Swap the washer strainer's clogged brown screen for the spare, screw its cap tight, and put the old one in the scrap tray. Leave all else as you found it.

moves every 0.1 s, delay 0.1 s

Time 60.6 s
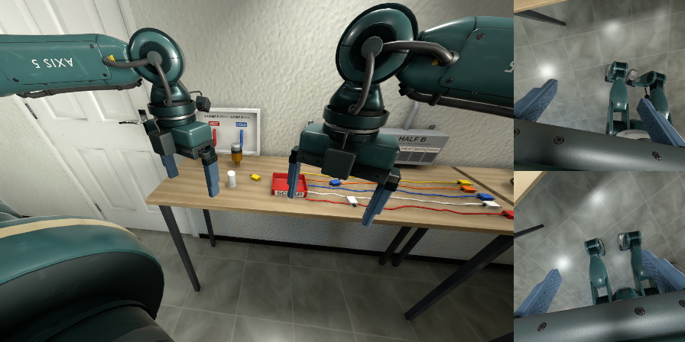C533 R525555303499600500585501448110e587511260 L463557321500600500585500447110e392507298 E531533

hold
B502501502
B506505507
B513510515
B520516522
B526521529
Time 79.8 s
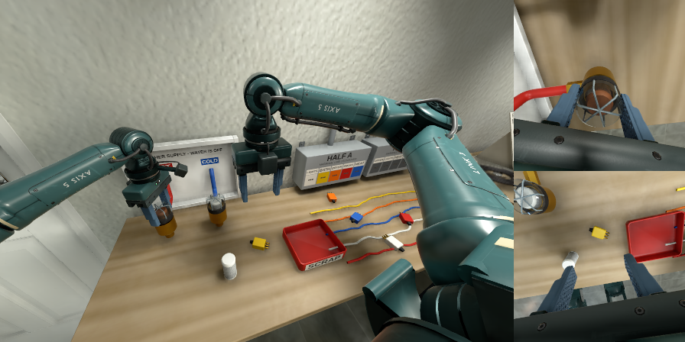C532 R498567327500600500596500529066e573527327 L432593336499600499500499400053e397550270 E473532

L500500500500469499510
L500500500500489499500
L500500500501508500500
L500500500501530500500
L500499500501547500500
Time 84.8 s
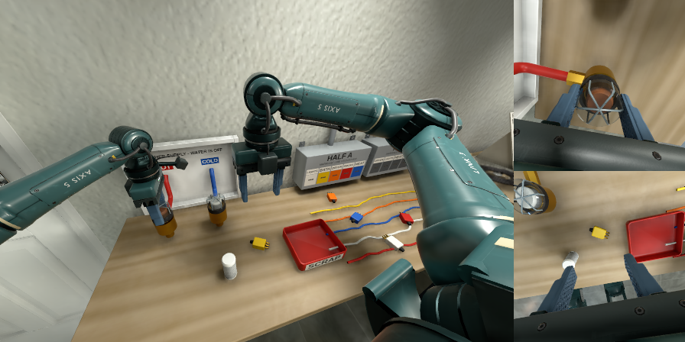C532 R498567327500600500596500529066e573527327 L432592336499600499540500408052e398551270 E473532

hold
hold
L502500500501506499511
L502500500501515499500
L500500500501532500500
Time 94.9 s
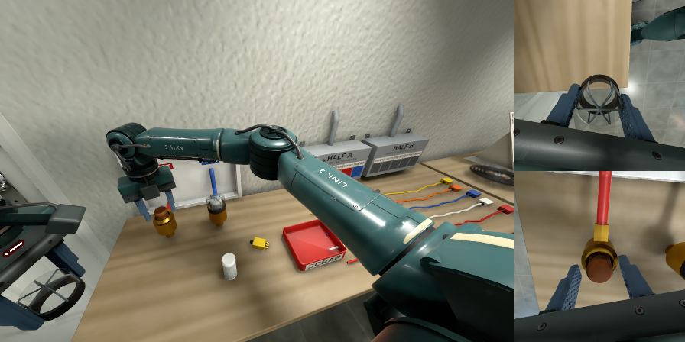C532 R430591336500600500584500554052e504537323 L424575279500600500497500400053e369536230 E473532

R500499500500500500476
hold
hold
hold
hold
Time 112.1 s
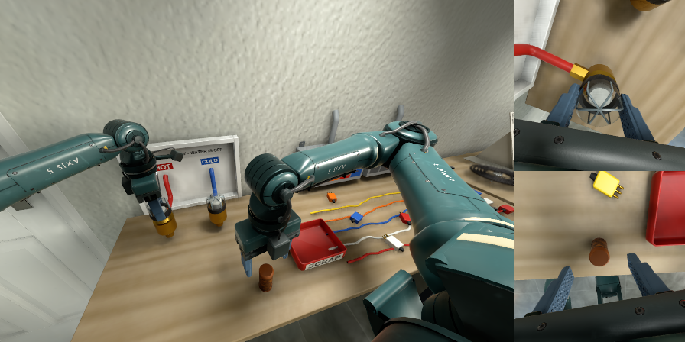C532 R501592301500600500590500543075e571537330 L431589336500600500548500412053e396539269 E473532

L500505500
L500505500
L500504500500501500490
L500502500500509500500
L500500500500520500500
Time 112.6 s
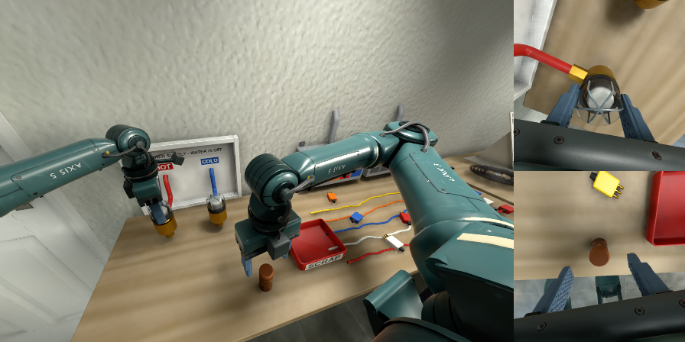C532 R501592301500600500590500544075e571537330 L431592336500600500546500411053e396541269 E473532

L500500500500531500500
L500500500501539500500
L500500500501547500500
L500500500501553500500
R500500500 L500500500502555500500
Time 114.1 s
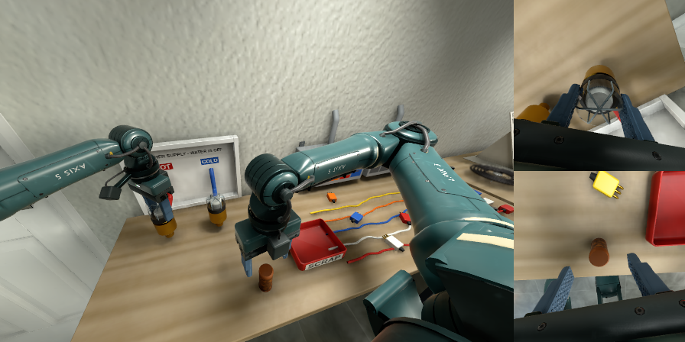C532 R501592301500600500590500543075e571537330 L432592336499600500426500567053e396542269 E473532

L498501499501556499500
L498501499501556499500
L498501499501556500500
L498501500501556500500
L498501500501556500500
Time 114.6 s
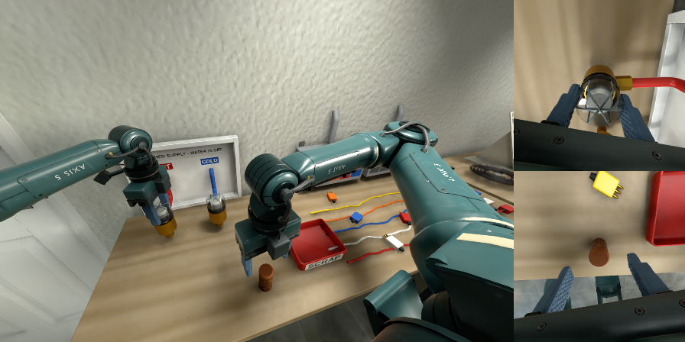C532 R501592301500600500590500543075e571537330 L432592336500600499511501599053e396542269 E473532

L498501500502556499500
L498501500502556499500
L498501501502556499500
L498501501502554499500
L498501501502544499500
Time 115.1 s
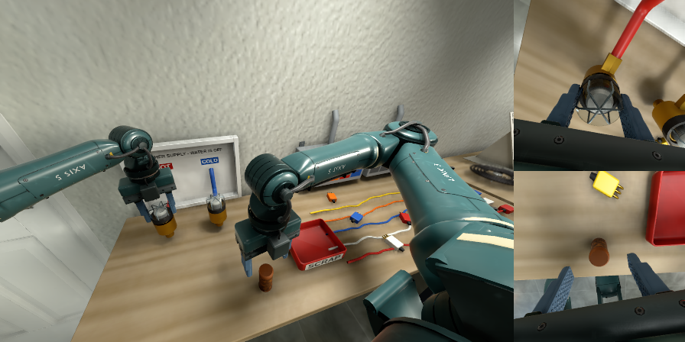C532 R501592301500600500590500543075e571537330 L432592336499600499592501540053e396542269 E473532

L499501501502532499500
L499501501501517499500
hold
hold
L499501501501494499510
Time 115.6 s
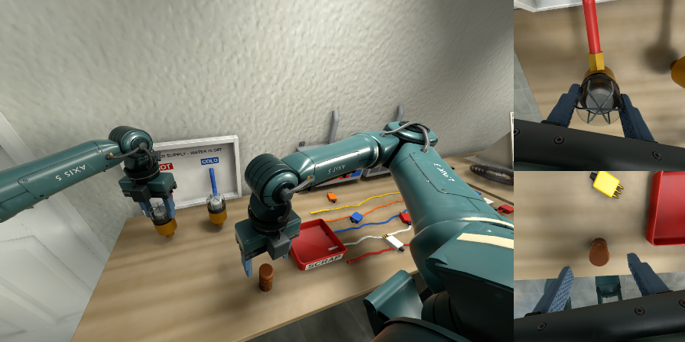C532 R501592301500600500590500544075e571537330 L432592336499600499600501491053e396543269 E473532

L499501501501485499500
L500500500500468499500
L500499500500453499500
L500499500500446499500
L500500500499444499500
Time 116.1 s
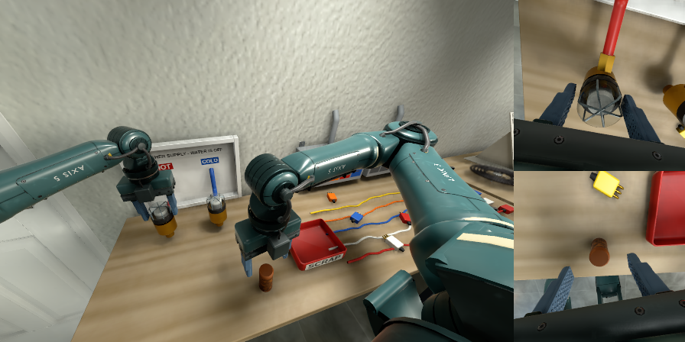C532 R501592301500600500590500543075e571537330 L431592336500600500590500544063e396543269 E473532

L500500500499444499500
L501500500499444500500
L500500500499444500500
L500499500500444500500
L500499500500444500500e499496499
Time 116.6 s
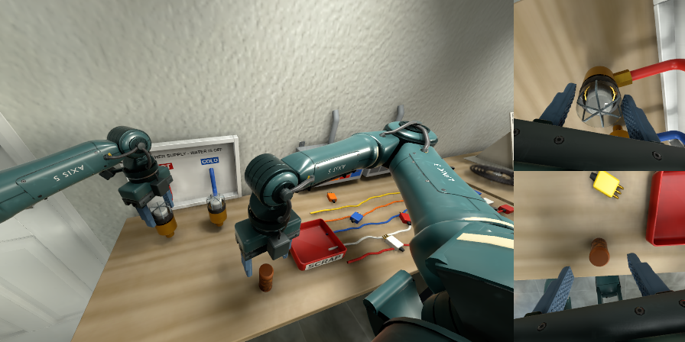C532 R501592301500600500590500543075e571537330 L431592336500600500507500600063e396543269 E473532

L500500500499444500500
L500500500499444499500
L500500500499444499500
L500500500499444500500
L500500500499444500500
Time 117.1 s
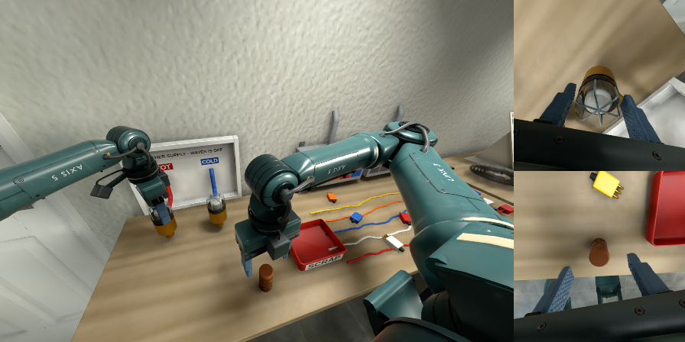C532 R501593301500600500590500544075e571537330 L431592336501600500417501556063e396542269 E473532

L500500500499444500500
L500500500500444500500
L500500500499444500500
L500500500499444500500
L500500500499444500500
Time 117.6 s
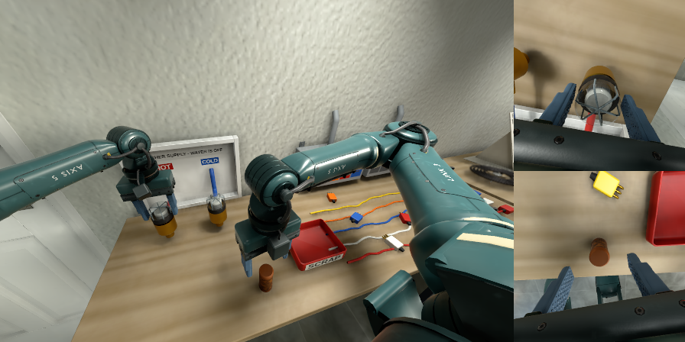C532 R501592301500600500590500544075e571537330 L431592336500600500410500456063e396542269 E473532

L500499500499444500500
L500499500499444500500
L500500500500446500500
L500500500500455500500
L500500500500469500460
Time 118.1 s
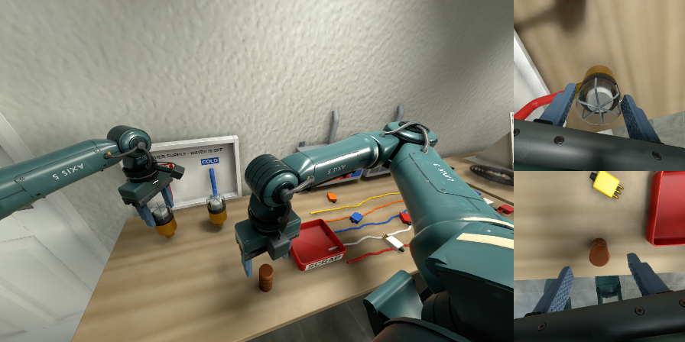C532 R501592301500600500590500543075e571537330 L431592336500600500482500402063e396541269 E473532

L500500500500488500460
L500500500500508500460
L500500500500531500490
L500500500500547500490
L500500500501554500490
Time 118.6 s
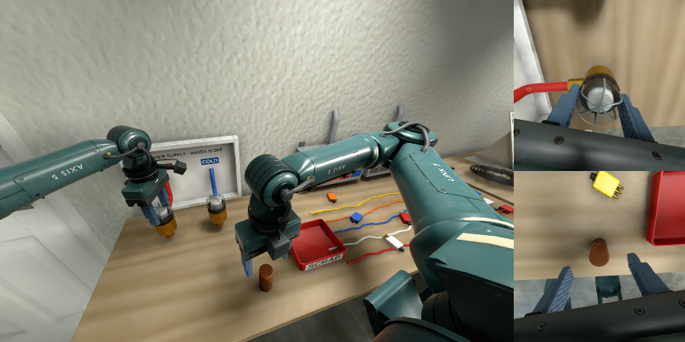C532 R501592301500600500590500543075e571537330 L431592336500600500479500402052e396542269 E473532

L500500499501556500500
L500500499501557500500
L500500499501556500500
L499500499502556500500
L499500499502556500500
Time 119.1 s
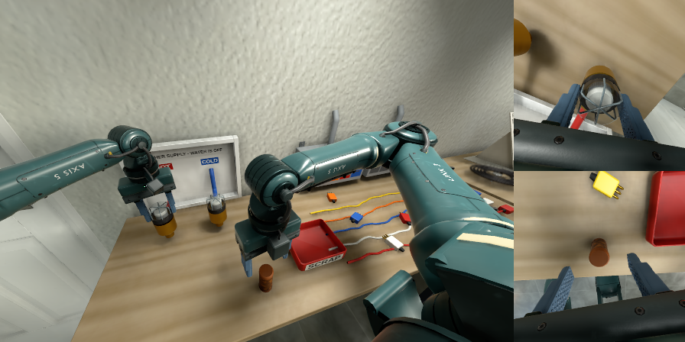C532 R501593301500600500590500543075e571537330 L431592336500600499409500459052e396542269 E473532

L499500499502556500500
L499500499502556499500
L499500499501556499500
L498500499501556499500
L498500499501556499500
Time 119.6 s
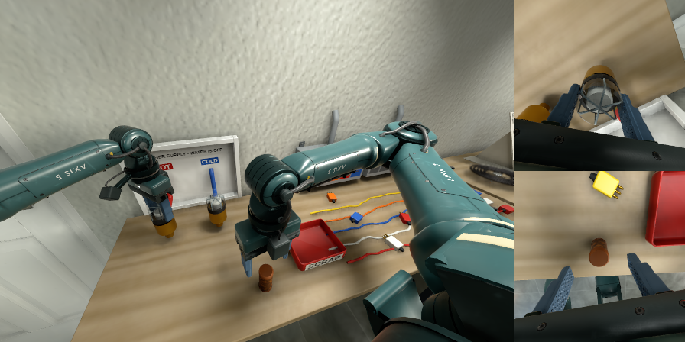C532 R501593301500600500590500544075e571537330 L432592336499600499426500567052e396542269 E473532

L498500499501556499500
L498500499501556499500
L498500499501556499500
L498500500501556499500
L498500500501556499500
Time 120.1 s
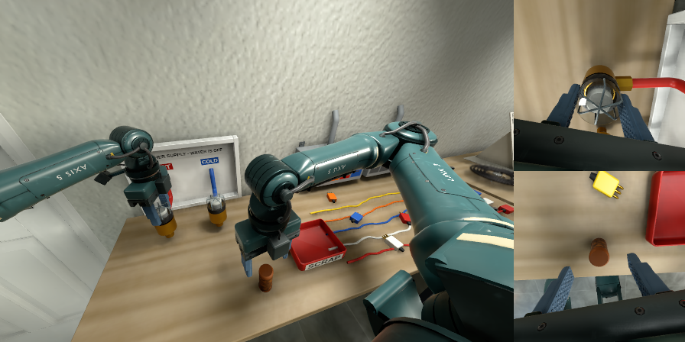C532 R501593301500600500590500543075e571537330 L432592336499600499521501598052e396542269 E473532

L498500500502556499500
L498500500501556499500
L498500501501556498500
L498500501501554498500
L498500501501544498500
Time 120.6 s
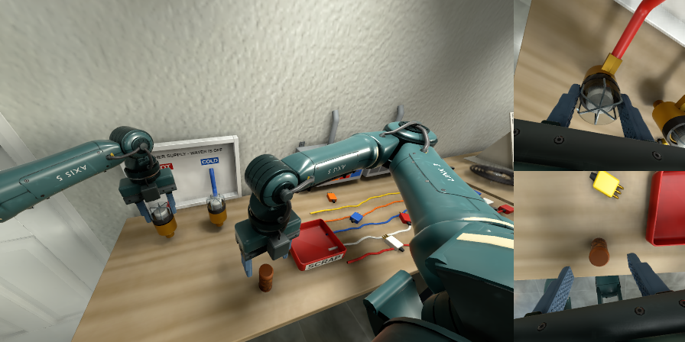C532 R501592301500600500590500543075e571537330 L432592336499600499591501540052e396543270 E473532

L499500501501531498511
L499500501501512498500
L499500501501492498500
L500500500500469499500
L500500500500453499500
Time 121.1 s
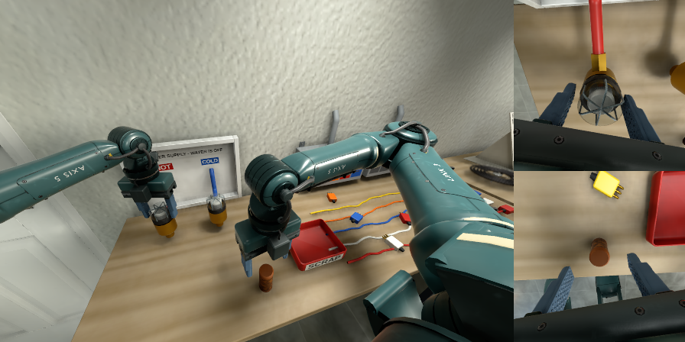C532 R501592301500600500590500543075e571537330 L431592336500600500600500507063e396543269 E473532

L500500500500446499500
L500500500499444499500
L501500500499444500500
L501500500499444500500
L500500500500444500500
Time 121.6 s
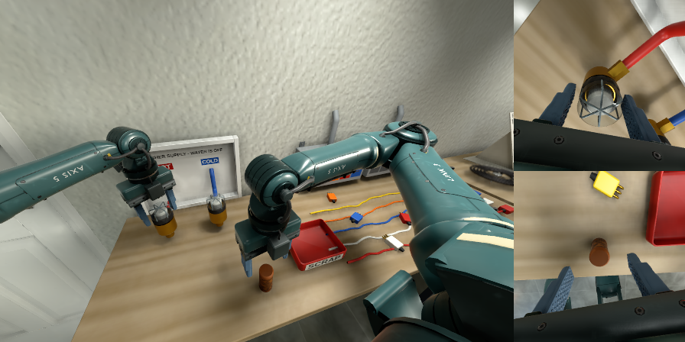C532 R501592301500600500590500543075e571537330 L431593336500600500556500583063e396543269 E473532

L499500500500444499500
L500500500499444499500
L500500500499444500500e500496499
L500500500499444500500
L500500500499444500500
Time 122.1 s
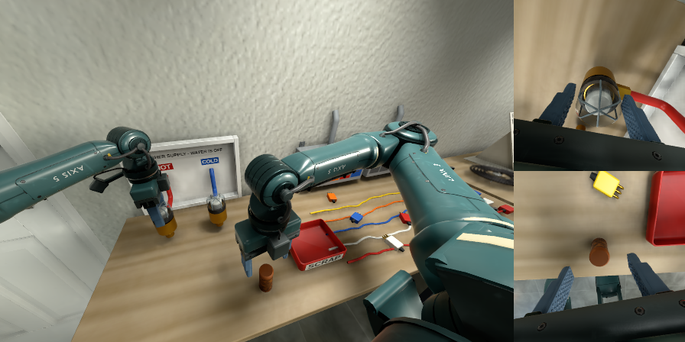C532 R501592301500600500590500544075e571537330 L431592336500600500456500590063e396542269 E473532

L500500500499444500500
L500500500500444500500
L500500500500444500500
L500500500499444499500
L500500500499444499500
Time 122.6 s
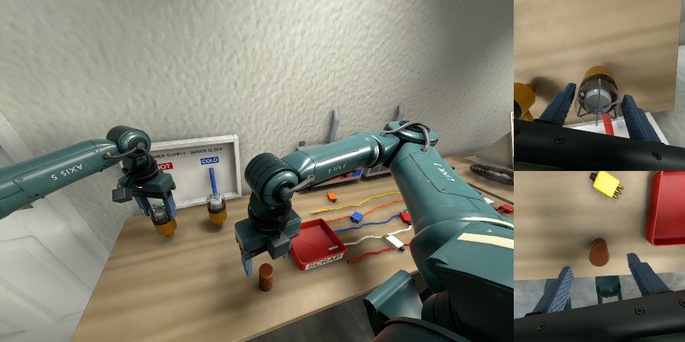C532 R501592301500600500590500543075e571537330 L431592336500600500400500507063e396541269 E473532

L500500500499443500500
L500500500499444500500
L500500500499444500500
L500500500499444500500
L500500500500446500500
